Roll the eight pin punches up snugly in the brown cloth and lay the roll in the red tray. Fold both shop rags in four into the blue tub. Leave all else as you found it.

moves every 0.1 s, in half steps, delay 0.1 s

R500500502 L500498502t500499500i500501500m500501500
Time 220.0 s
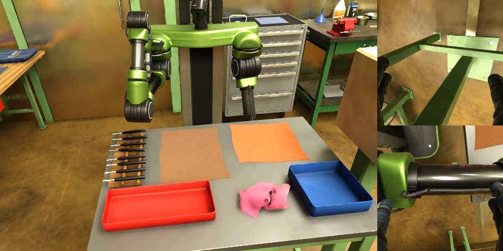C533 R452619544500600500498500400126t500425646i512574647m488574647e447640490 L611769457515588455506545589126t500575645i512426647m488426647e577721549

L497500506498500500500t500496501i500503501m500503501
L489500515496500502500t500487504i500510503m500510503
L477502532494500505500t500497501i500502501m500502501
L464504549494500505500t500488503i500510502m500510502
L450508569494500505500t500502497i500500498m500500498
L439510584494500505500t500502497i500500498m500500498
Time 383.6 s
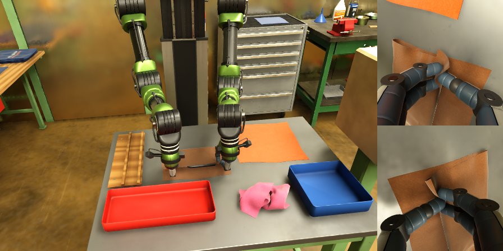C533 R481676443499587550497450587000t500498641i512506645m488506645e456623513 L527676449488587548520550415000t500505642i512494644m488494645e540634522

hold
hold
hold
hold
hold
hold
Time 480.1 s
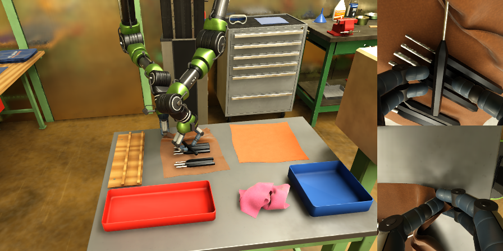C533 R469676500500600500487500599000t500496641i512503643m488506644e428600591 L495678473501600496583502556027t500523629i512479631m488479631e522589535

hold
L500502502
hold
hold
Lt500500501
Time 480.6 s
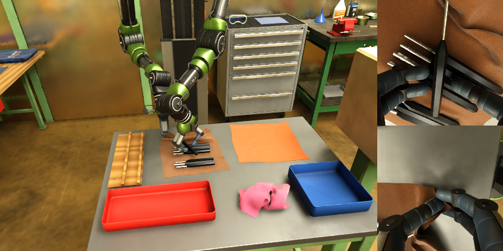C533 R470676500500600500487500599000t500496641i512503643m488506644e428600591 L496678473501600497583501556027t500522629i512479631m488479631e522589534

Lt500496501i500505500m500505500
hold
Lt500496501i500505500m500505500
Lt500496501i500505500m500505500
Lt500496501i500505500m500505500
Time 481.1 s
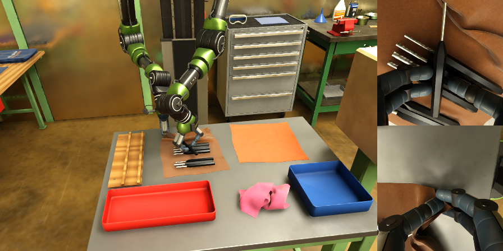C533 R470676500500600500487500599000t500496641i512503643m488506644e428600591 L496678473501600497583501556017t500518629i512484631m488484631e522589534

Lt500496501i500505500m500505500
Lt500496501i500501500m500505500
Lt500499499i500501499m500501499
Lt500498498i500503498m500502498
Lt500495497i500505497m500504497
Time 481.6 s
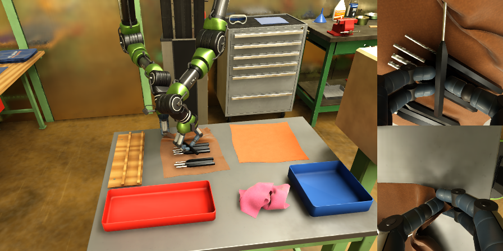C533 R470676500500600500487500599000t500496641i512503643m488506644e428600591 L495678473501600497583501556010t500514629i512486631m488487631e522589534

Lt500495497i500505497
Li500505498
hold
hold
hold
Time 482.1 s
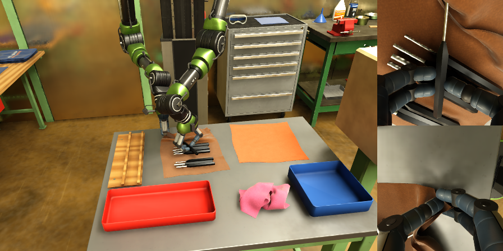C533 R470676500500600500487500599000t500496641i512503643m488506644e428600591 L495679473501600496583501556009t500513628i512487630m488488630e522589534

hold
hold
hold
hold
hold
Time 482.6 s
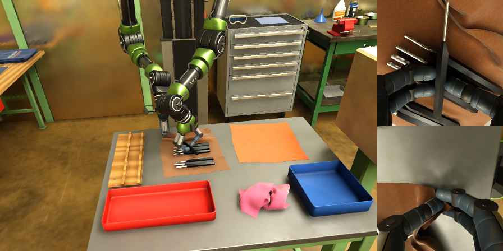C533 R470676500500600500487500599000t500496641i512503643m488506644e428600591 L495679473501600496583501556009t500513628i512487630m488488630e522589534

hold
hold
hold
hold
hold
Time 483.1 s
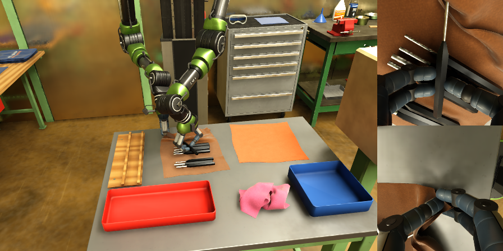C533 R470676500500600500487500599000t500496641i512503643m488506644e428600591 L495679473501600496583501556009t500513628i512487630m488488630e522589534

hold
hold
hold
hold
hold
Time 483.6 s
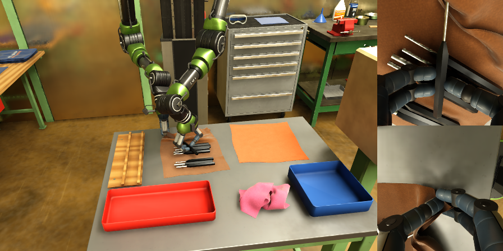C533 R470676500500600500487500599000t500496641i512503643m488506644e428600591 L495679473501600496583501556009t500513628i512487630m488488630e522589534

hold
hold
Lt500495498i500506497m500506497
Lt500490495i500510495m500509495
Lt500488493i500511494m500511494
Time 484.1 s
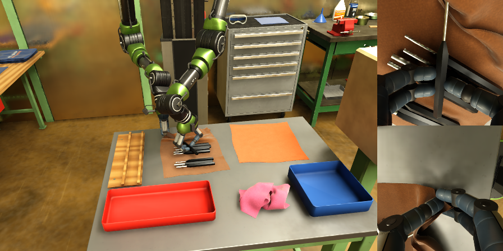C533 R470676500500600500487500599000t500496641i512503643m488506644e428600591 L495679473501600496583501556008t500513628i512488630m488488630e522589534

Li500511494
L502496502t500488493m500511494
L502492502500498500500
L502490500
L504488498500496500500
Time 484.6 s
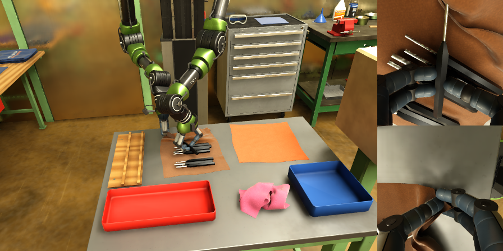C533 R469676500500600500487500599000t500496641i512503643m488506644e428600591 L495678473501600496582501557007t500513628i512488630m488489630e522589534

hold
L506494495
L507496491
L511496489
L513496487500498500500
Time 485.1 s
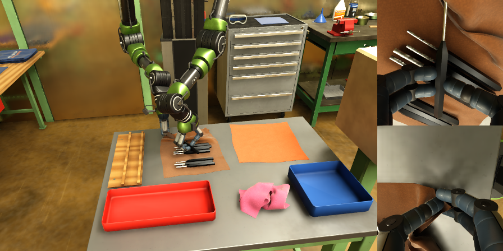C533 R470676499500600500487500599000t500496641i512503643m488506644e428600591 L496677472501600497581501558007t500513628i512488630m488489630e522589534

L515496485
R498500504500500500500 L515496483
R497502506m500485493 L515496483
Ri500488494 L515496483
L515496485
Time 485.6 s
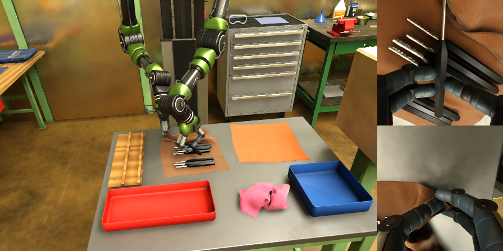C533 R470675499501600499487501599000t500496641i512503643m488505644e428600591 L498677470501600497581501559007t500513628i512488630m488489630e522588531

Rt500516491 L513496485498498500500
L509496491
hold
L506496495
hold
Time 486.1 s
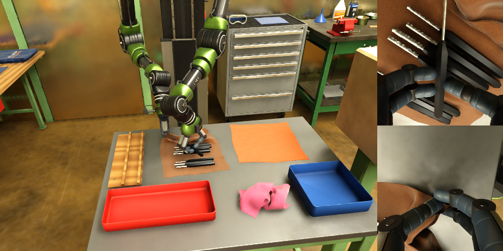C533 R470676499501600499487501599000t500496641i512501643m488505645e428600591 L499677468501600496580501559007t500513628i512488630m488489630e522587530

hold
hold
Li500512493
hold
hold
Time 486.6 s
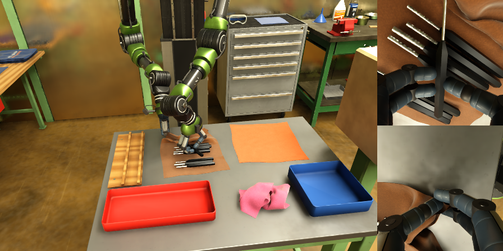C533 R470676499501600499487501599000t500496641i512501643m488505645e428600591 L500677468501600496580501560007t500513628i512488630m488489630e522587530

hold
hold
hold
hold
hold
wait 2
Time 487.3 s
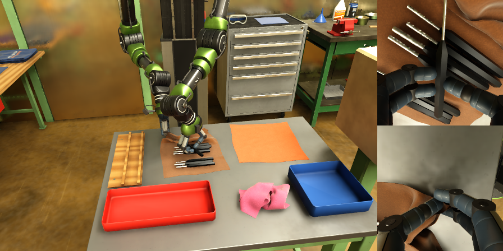C533 R470676499501600499487501599000t500496641i512501643m488505645e428600591 L500677468501600496580501560007t500513628i512488630m488489630e522587530

hold
hold
hold
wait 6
Lt500489494i500512492
hold
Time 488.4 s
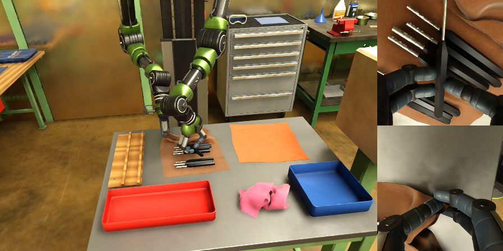C533 R470676499501600499487501599000t500496641i512501643m488505645e428600591 L500677468501600496580501560007t500513628i512488630m488489630e522587530

hold
hold
hold
hold
hold
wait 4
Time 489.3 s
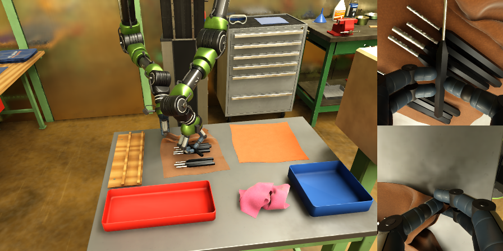C533 R470676499501600499487501599000t500496641i512501643m488505645e428600591 L500677468501600496580501560007t500513628i512488630m488489630e522587530

hold
hold
hold
hold
hold
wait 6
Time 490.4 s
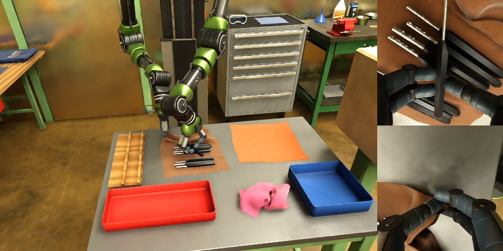C533 R470676499501600499487501599000t500496641i512501643m488505645e428600591 L500677468501600496580501560007t500513628i512488630m488489630e522587530

hold
hold
hold
hold
hold
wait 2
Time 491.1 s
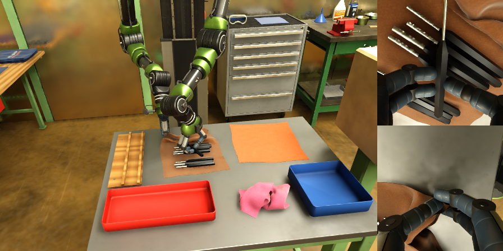C533 R470676499501600499487501599000t500496641i512501643m488505645e428600591 L500677468501600496580501560007t500513628i512488630m488489630e522587530

hold
hold
hold
hold
hold
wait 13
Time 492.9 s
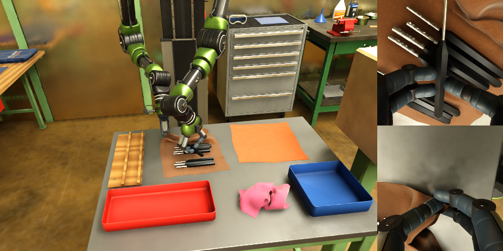C533 R470676499501600499487501599000t500496641i512501643m488505645e428600591 L500677468501600496580501560007t500513628i512488630m488489630e522587530

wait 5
Rt500521487i500486492m500481489 Lt500484490i500516490m500514491
Rt500522486i500485491m500480489 Lt500483489i500517489m500515490
Rt500523486
L506496495500500502500t500483489
L511496489499496512500
L518494480498494522500
L519494482498494520500
L515494487497496514500
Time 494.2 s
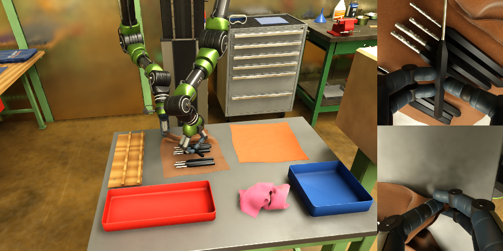C533 R470676499501600499487501599000t500496641i512499642m488505644e428600591 L500677466494600496579507561006t500512628i512488630m488489630e524588530

hold
Rm500479488
L500498502
hold
hold
